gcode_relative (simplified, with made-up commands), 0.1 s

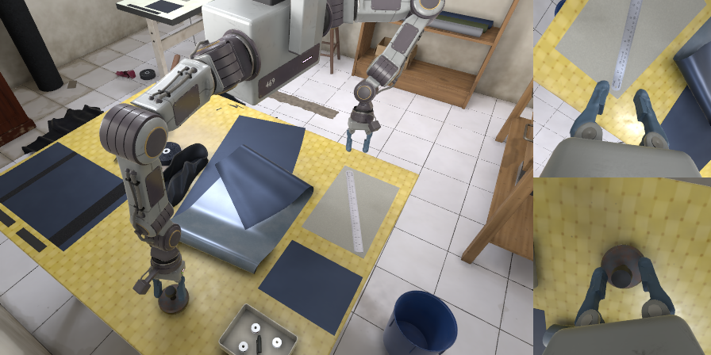R 134 -538 48, 16 -27 -95, -85 -52 0, 44. L 256 136 137, 19 -27 -94, -82 -57 0, 36. Base. Camera 556 -677 846, -44 54 -72, 77 64 0

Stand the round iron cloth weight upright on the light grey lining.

T1 G91 G1 X0.1 Y-0.2 Z0.5 A0.0 B0.0 C0.0 S4.2
